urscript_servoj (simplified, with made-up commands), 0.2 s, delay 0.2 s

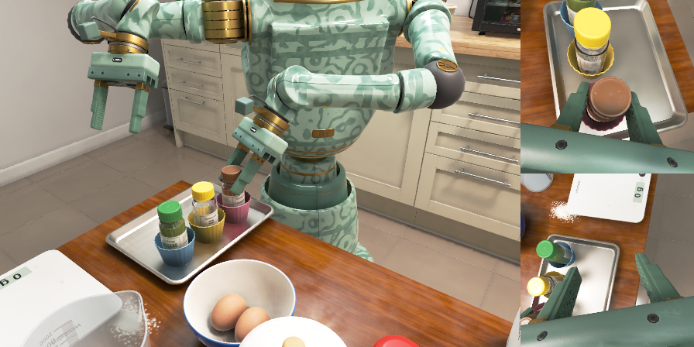R joints 110 99 -83 136 -141 99 30, 437 -449 213, 52 -22 -83, -39 -92 0, 66. L joints 85 -10 -89 87 -151 68 15, 449 -256 83, 27 -61 -75, -92 -38 -2, 42. Torso joints 204. Camera 1115 -265 470, -87 9 -49, 11 99 -3
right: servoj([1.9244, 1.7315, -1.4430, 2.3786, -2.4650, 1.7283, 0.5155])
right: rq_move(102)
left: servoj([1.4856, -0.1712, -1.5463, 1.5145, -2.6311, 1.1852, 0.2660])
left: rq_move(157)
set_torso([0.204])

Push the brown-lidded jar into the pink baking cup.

right: servoj([1.9259, 1.7314, -1.4408, 2.3788, -2.4641, 1.7308, 0.5139])
left: servoj([1.4918, -0.1745, -1.5462, 1.5121, -2.6226, 1.1935, 0.2619])
left: rq_move(89)
